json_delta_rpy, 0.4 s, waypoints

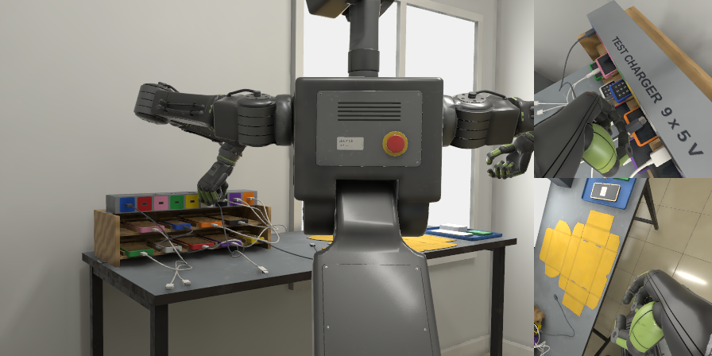R 471 -420 266, -3 91 -42, 55 -33 -77, 8, tips 17 30 107, 18 64 108, 6 44 74, -10 40 66, -21 39 59. L 469 375 149, 41 -11 -91, 52 -79 33, 0, tips 18 -38 105, 19 -49 108, 7 -45 62, -10 -43 56, -22 -42 51. Base. Camera -1056 143 303, 100 5 -5, 5 -100 1

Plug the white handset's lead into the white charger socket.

{"right": {"position": {"x": 0.5, "y": -0.6, "z": -0.4}, "rotation": {"roll": -0.4, "pitch": 0.2, "yaw": -0.3}, "thumb": {"thumb_x": 0.0, "thumb_y": -0.1, "thumb_z": 0.0}, "index": {"index_x": -0.5, "index_y": -0.5, "index_z": 0.2}, "middle": {"middle_x": -0.1, "middle_y": 0.2, "middle_z": 0.3}, "ring": {"ring_x": -0.1, "ring_y": 0.0, "ring_z": 0.1}, "little": {"little_x": 0.5, "little_y": 0.2, "little_z": -0.2}}, "left": {"position": {"x": 2.1, "y": -1.9, "z": 0.0}, "rotation": {"roll": -13.0, "pitch": -10.0, "yaw": -0.3}, "thumb": {"thumb_x": 1.0, "thumb_y": -10.0, "thumb_z": -5.1}, "index": {"index_x": 3.0, "index_y": 11.0, "index_z": -8.1}, "middle": {"middle_x": 0.0, "middle_y": 0.2, "middle_z": 0.9}, "ring": {"ring_x": -0.1, "ring_y": -0.2, "ring_z": -0.4}, "little": {"little_x": 0.7, "little_y": 0.9, "little_z": 0.7}}, "base": {"forward": 0.2, "left": -0.3, "turn_left": 0.0}}
